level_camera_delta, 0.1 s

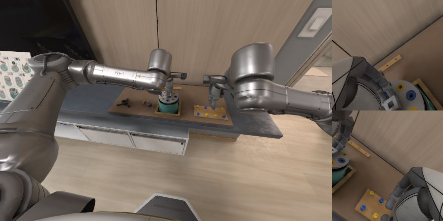R 190 312 357, 0 100 0, 15 0 99, 3, tips 17 37 122, 18 65 124, 7 47 80, -11 43 71. L 13 363 486, 1 100 0, -14 0 -99, 20, tips 15 -31 134, 25 -67 135, 7 -67 135, -11 -47 60. Base. Head 9 45. Camera 481, 0 71 70, 100 0 0

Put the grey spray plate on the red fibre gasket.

R500500500500500500499i500499500m500500500r500500500 L500512500500500500485t500487496i499507498m499507498r500501501 B500500500
